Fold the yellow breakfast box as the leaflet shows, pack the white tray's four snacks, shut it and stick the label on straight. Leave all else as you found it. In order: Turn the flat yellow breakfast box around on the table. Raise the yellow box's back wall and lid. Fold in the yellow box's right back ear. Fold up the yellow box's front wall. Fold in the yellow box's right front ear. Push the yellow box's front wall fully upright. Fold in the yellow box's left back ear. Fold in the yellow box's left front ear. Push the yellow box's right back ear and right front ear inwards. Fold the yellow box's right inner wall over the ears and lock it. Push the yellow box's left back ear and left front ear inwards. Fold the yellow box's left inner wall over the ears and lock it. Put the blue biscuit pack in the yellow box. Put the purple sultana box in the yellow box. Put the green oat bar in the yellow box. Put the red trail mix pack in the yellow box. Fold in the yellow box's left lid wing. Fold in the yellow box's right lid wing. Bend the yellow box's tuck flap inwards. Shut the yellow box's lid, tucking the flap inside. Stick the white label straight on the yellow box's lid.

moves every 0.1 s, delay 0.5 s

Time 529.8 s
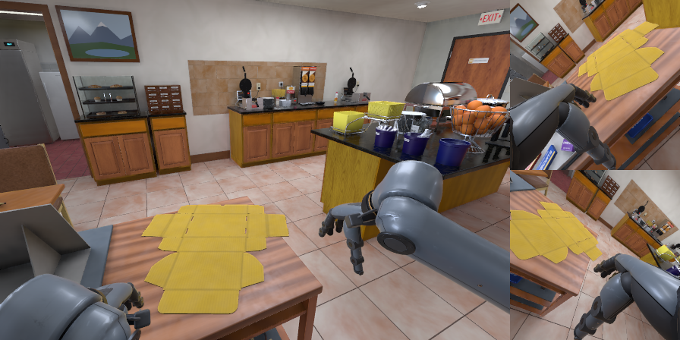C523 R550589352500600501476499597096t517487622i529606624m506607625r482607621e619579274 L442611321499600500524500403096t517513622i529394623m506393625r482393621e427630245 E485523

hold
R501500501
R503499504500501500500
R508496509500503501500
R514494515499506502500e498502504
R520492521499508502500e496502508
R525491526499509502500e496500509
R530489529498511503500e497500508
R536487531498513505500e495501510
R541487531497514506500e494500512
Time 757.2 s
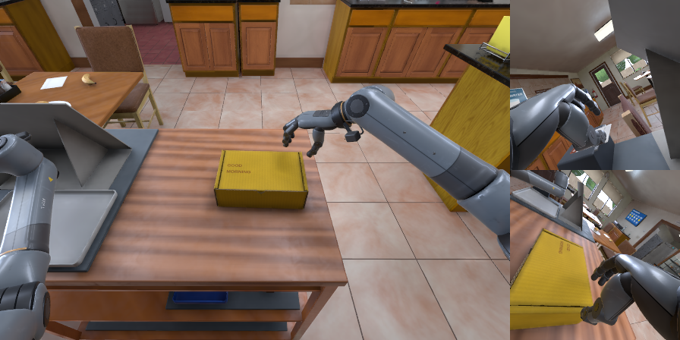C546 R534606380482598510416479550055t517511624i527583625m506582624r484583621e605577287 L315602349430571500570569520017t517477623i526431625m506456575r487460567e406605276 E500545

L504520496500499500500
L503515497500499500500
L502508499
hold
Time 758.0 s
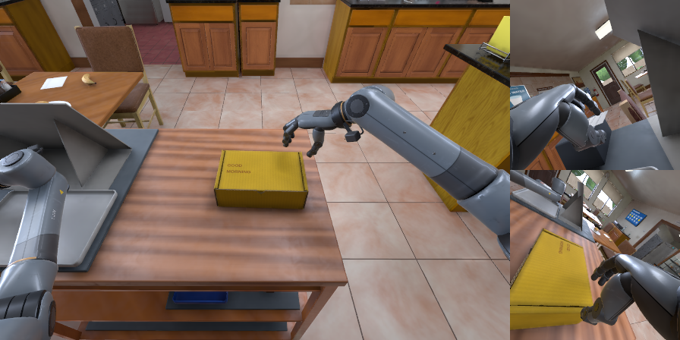C546 R534606380482598510416479550055t517511624i527583625m506582624r484583621e605577287 L317612347430571498569569521017t517477623i526431625m506456575r487460567e408608273 E500545

L500499499
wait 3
L497500499i500502500
L493501497t500493499i499507498m500500498r500500499
L489502495t500498500i500503500m500500499r500500501
L486503494t500494499i499506499r500500499
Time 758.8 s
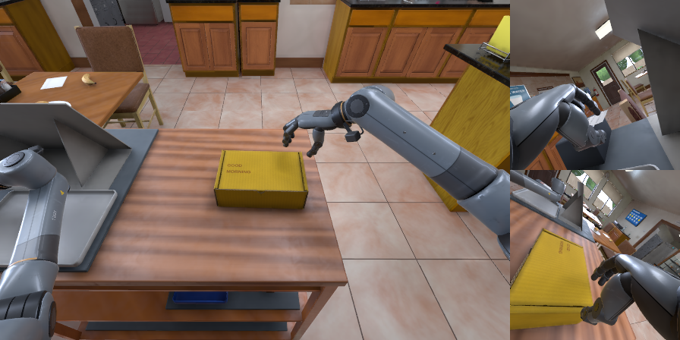C546 R534606380482598510416479550055t517511624i527583625m506582624r484583621e605577287 L318612347430571498569569521017t517477623i526431625m506456575r487460567e408608273 E500545

L484503494t501488497i499511497m500500497r500500497
L485502494t500501500i500498500m500500501r500500501
L488501495t500504501m500500501r500500501
L492501497
L496501498
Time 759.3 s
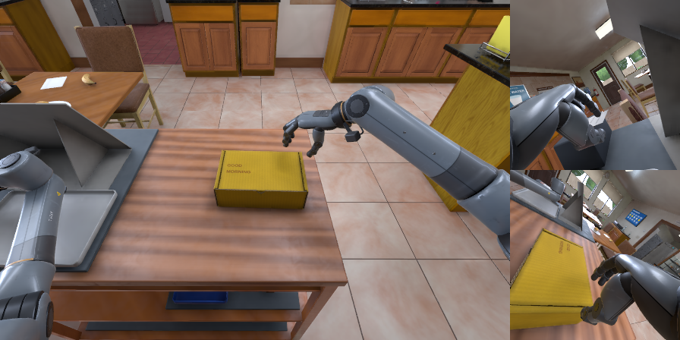C546 R534606380482598510416479550055t517511624i527583625m506582624r484583621e605577287 L315612346430571498569569521011t517473623i525435624m506456574r487460566e407607273 E500545

hold
L500500500
hold
Lt500497500i500501500
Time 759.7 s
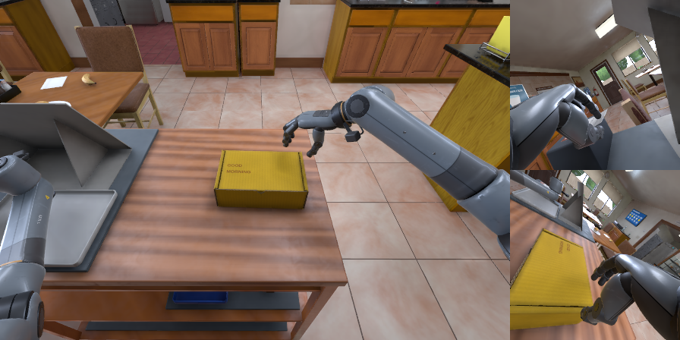C546 R534606380482598510416479550055t517511624i527583625m506582624r484583621e605577287 L309613343430571498569569521007t517470623i525437624m506456574r487460566e404606272 E500545

Lt500495500i500504500
hold
Lt500496500i500504500
Lt500496500i500504500
Li500504500
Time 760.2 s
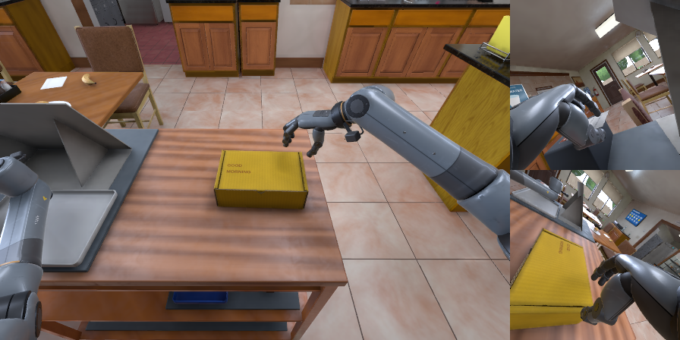C546 R534606380482598510416479550055t517511624i527583625m506582624r484583621e605577287 L307613343430571498569569521013t517474623i525433625m506456575r487460566e404605272 E500545

Lt500496500i500504500
Lt500496500i500504500
Lt500496500i500504500
Lt500496500i500504500
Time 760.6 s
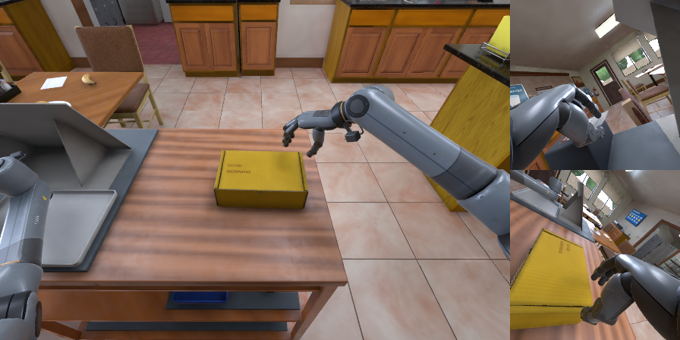C546 R534606380482598510416479550055t517511624i527583625m506582624r484583621e605577287 L307613343430571498569569521005t517469623i525438625m506456575r487460566e404605272 E500545

Lt500496500i500504500
Lt500496500i500505500
Lt500498500i500501500
Lt500496498i499505497m500500499r500500499
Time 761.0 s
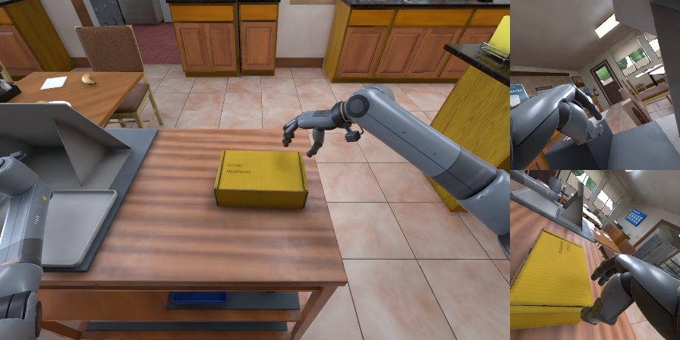C546 R534606380482598510416479550055t517511624i527583625m506582624r484583621e605577287 L308613343430571498569569521000t517464623i524442625m506456575r487460566e404605272 E500545

Lt501491496i499510495m500500497r500500497
Lt501489495i499513494
Lt501490496m500500497r500500497
L501498499t501491497m500500497r500500497
